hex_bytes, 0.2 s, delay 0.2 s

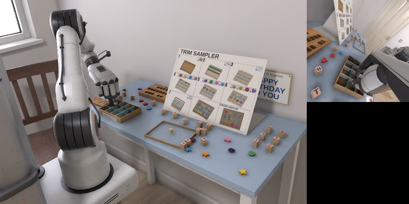R -243 569 1228, 5 100 -8, 64 -10 -76, 3, tips 21 49 177, 23 84 178, 8 62 105, -14 57 93, -30 56 84. Base. Camera 623, -4 43 90, 100 8 0

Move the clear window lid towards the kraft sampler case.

8018037EA800800800FBF800800800800800800800800800800800800800800800800800800
